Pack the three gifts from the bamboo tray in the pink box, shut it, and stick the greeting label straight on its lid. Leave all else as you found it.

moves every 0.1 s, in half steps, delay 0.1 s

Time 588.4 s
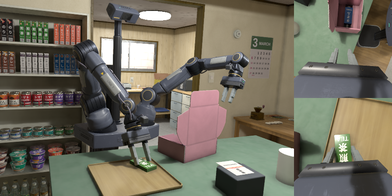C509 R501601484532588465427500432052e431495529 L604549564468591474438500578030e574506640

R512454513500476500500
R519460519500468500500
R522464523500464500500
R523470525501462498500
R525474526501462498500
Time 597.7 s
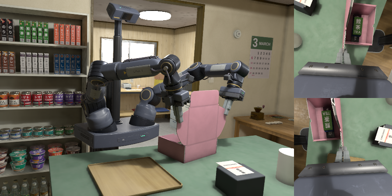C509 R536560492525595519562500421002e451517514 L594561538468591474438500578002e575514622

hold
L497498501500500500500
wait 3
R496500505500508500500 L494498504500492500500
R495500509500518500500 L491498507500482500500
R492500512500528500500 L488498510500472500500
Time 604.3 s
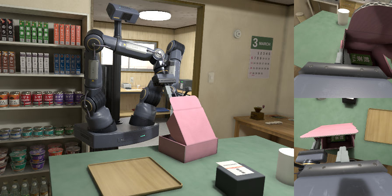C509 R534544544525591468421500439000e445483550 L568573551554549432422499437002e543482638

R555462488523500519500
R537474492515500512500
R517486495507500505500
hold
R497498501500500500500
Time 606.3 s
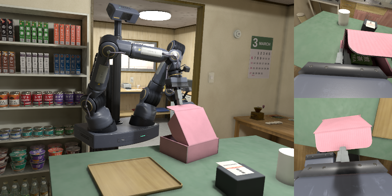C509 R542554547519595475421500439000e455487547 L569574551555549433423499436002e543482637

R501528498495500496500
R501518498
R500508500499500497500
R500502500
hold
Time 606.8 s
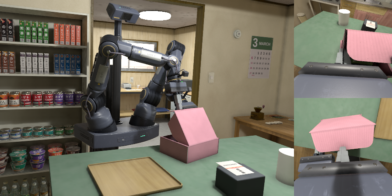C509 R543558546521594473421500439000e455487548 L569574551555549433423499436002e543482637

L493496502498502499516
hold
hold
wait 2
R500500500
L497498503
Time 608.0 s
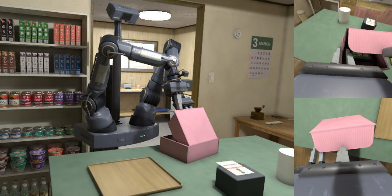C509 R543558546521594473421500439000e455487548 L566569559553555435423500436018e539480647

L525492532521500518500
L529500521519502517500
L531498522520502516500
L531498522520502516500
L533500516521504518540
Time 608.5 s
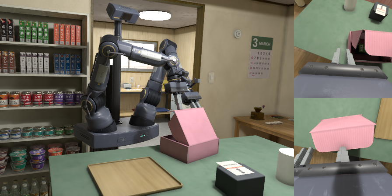C509 R543558546521594473421500439000e455487548 L575568568541575448422499437018e533479660

L540500495518510521540
L545500476513514522540
L550502462509518522540
L553502440502524524540e573528445
L554502421496528524527
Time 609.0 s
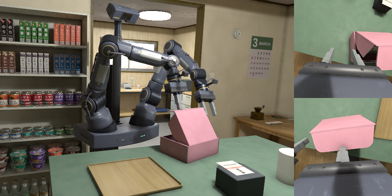C509 R543558546521594473421500439000e455487547 L586568562521586454417491446060e540481653

L551504410493530525500
L539506402492532527500
L509510399491536531500
L472512401490538533500
L436514411491536531500
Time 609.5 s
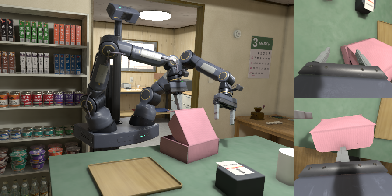C509 R543558546521594473421500439000e455487548 L595570537482584448410465474084e564497634

L412516424492532527500
L401516433491528524500
L403514440492526523500
L423512453496520518500
L447508470498514512500
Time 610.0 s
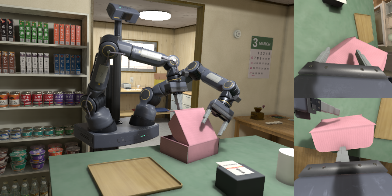C509 R543558546521594473421500439000e455487548 L573575518450572453418443501084e573512618

L471502485498508506500
hold
hold
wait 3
L500500500
hold
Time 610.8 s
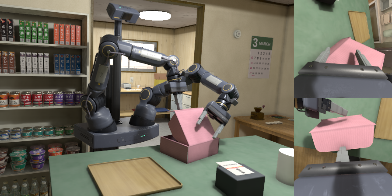C509 R543558546521594473421500439000e455487548 L568576515445570455420440505084e573516613

hold
hold
R498510499497496497500 L494512506
R497522501493494495500 L490524509
R494534506486496491500 L490530511
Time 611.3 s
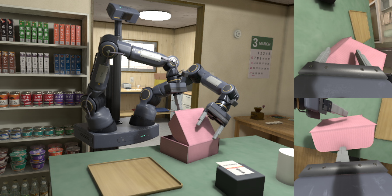C509 R543560546523593471422500437000e455487548 L567579516445570455420440505084e573516614

R490542511481498487500 L493528508
R488542510479500482500 L493522508
R492538506477500481500e505494517 L494518506500500500500
R499530496478500484500 L494514506
R506524489483500488500 L494510506
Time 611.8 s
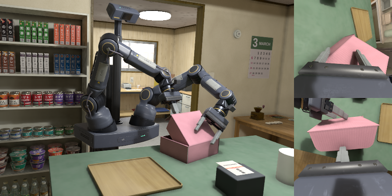C509 R541570548535583457423500437000e454485552 L567583517445569454420440505084e574517615

R510520484492500493500 L494508506499502497500
R510520484497500497500 L494510506496502494500
R510522484 L494512506494502492500
R509522486 L491514507493502489500
R506522489502502501500 L492514506491504488500
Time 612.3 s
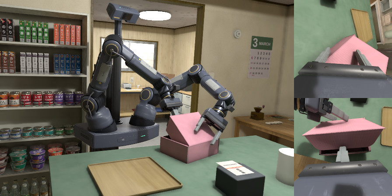C509 R544577545539579452423500436000e459486552 L566585518447569450419442507084e575517617

R503524492 L494510504490504488500
R501526496505500504500 L496512505490502488500
R500526500507500505500 L496514505490502488500
R500522500507500505500 L497514503491502488500
R498520499507500505500 L497514501493502489500
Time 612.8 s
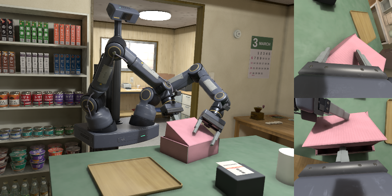C509 R544584545536582456423500436000e463489550 L566586518452567443414450513084e576516621

R497516501505500504500 L497512501495502490500
R497512501503500503500 L497512501494502492500
hold
R500500500 L497508501499500496500
hold
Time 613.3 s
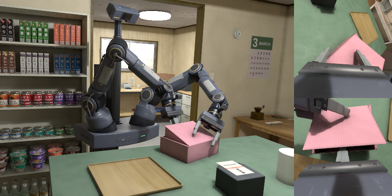C509 R543587546534584459423500436000e464490549 L566587518455566440413454515084e577516623

hold
hold
R494494506 L497508501499500496500
R486488514 L497510501496500492500
R484482520 L500512500493500489500
R482480521 L501516498491502488500
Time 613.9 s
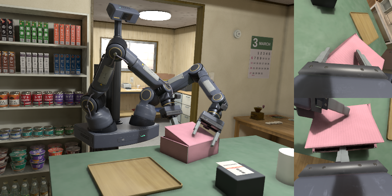C509 R542586547534585459423500436000e463489550 L566587518456566439412455516084e577516623

R482482521 L501516498490500488500
R482484521 L501512498490500488500
L501510496490500488500
L503512497491500488500
L503512497493500491500
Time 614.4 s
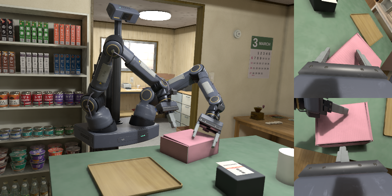C509 R538582552534584458423500437000e460486552 L566589517461563433409465520084e579517626

R497498501 L501510498494500492500
hold
hold
hold
hold
hold
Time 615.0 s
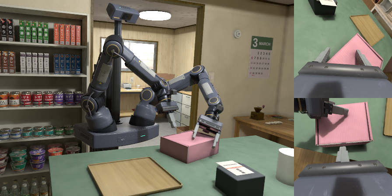C509 R538582552534584459423500437000e460486552 L567590517462561431408468522085e580519627

R499498497
hold
hold
hold
R499496478494494506533 L503502497
R500494451487488512500 L506488496
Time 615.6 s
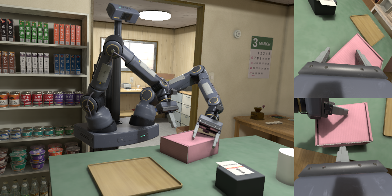C509 R538582550533584458424498435000e460487552 L567590517462562431408468522084e580519627

R502492416478480520500 L511468498501504492500
R505490391470474525500 L511448504502512488460
R510488378464470530500 L514446520506520483460
R517486370461468531500e517524470 L515452535507528479460
R527484372463468531500e524530468 L512466543508534477500
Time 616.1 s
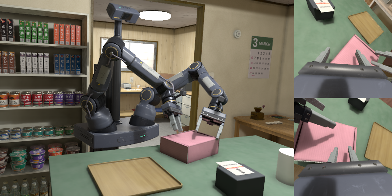C509 R541580525527579444442467425033e461489548 L570580519462567437408476531077e576513627

R534486376464470530500 L510478542507534479460
R547490381464470530500 L509484539507534479460
R556494386464470530500 L509486535506534477460
R564504391463468531500 L506488530506534477463
R569516397461466531500 L504490525508534477500
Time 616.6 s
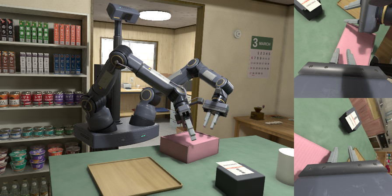C509 R553578493524565428478431431033e470498541 L574575529460579454418492557015e574509629

R573528403461466531500 L505492523507532479500
R569534414465468528500 L504494518507528481500
R555530437471476522500 L503496516505522485500
R539522457479482516500e534558489 L500496511503516491500
R522510480489490507500 L498498506502508494500
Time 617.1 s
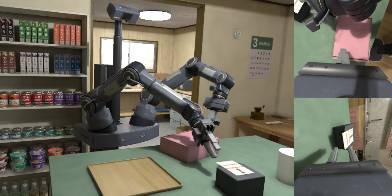C509 R570585471529548418513413453033e485516537 L575573534464588469435500576000e572507626

hold
R499498502498498499500 L497498501
hold
hold
R504492489
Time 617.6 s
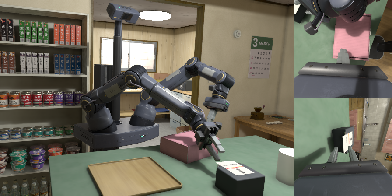C509 R572586469531546417517411457033e487520537 L575573535464588470436500577000e571507626

R509488476
R510494467
R510504467500498500496
R508508471
R507510475
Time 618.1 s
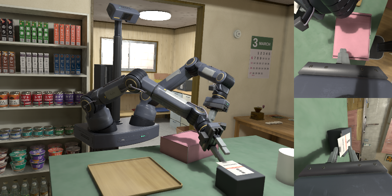C509 R575586462532547417517412457033e488524535 L575573535464588470436500577000e571507626

R503506486
R499502497501500498496
hold
R497498501500500500496
hold
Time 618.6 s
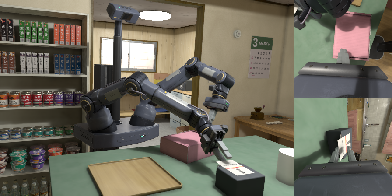C509 R575587460532547418517412456021e489528534 L575573535464588470436500577000e571507626

R498498499500500500496
R497498501
R497498501500500500496
hold
R497498501500500500497
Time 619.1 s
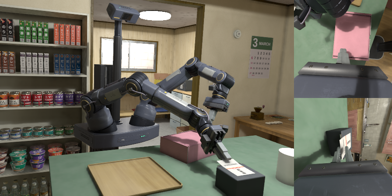C509 R575587459532547418517412456013e489528534 L575573535464588470436500577000e571507626

hold
R497498501500500500497
hold
R498498499501500498497
hold
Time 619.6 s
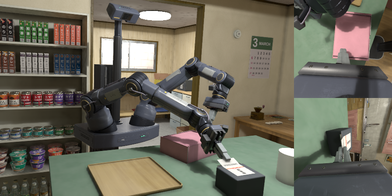C509 R576587459532547417517412457001e489528534 L575573535464588470436500577000e571507626

R497504503500500500500
hold
hold
R496486505
R493468513
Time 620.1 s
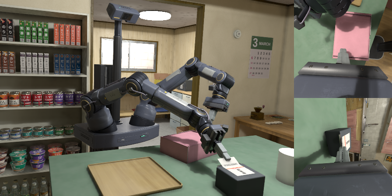C509 R576586459532546417517411457000e489527534 L575573535464588470436500577000e571507626

R482450538504496501500
R471446564504494501500
R463454580504494501500e458422517
R460470588505494504500e459432519
R459476591505492504500e458438523
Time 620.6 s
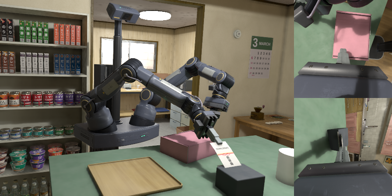C509 R570575473535548420519413456000e482513537 L575573535464588470436500577000e571507626

R457480595505492504500e459442526
R457482595508492503500
R459482596508490503500
R457480595507488505500
R459478596509486505500
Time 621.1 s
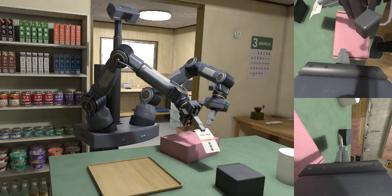C509 R559570498540554426526416453000e471497544 L575573535464588470436500577000e571507625

R465478598511484506500
R473480599511482506500
R483488602511484506500
R493496597509486505500
R500502578507490505500
